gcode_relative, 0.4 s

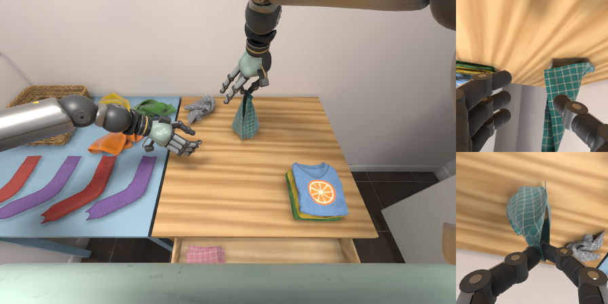R 650 -73 1062, 20 0 -98, -28 96 -5, 0, tips 0 0 140, 23 90 139, 0 15 148, -23 89 139. L 533 124 950, 20 -76 -62, 96 26 -1, 44, tips 0 32 145, 23 -30 147, 0 -30 147, -23 -30 147. Base. Head 0 54. Camera 128 2 1445, 58 0 -82, 0 -100 0

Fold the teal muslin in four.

T1 G91 G1 X-18.6 Y-2.7 Z30.4 A-2.2 B1.0 C10.8 S0.0
T2 G91 G1 X0.0 Y0.0 Z0.0 A0.0 B0.0 C0.0 S44.4
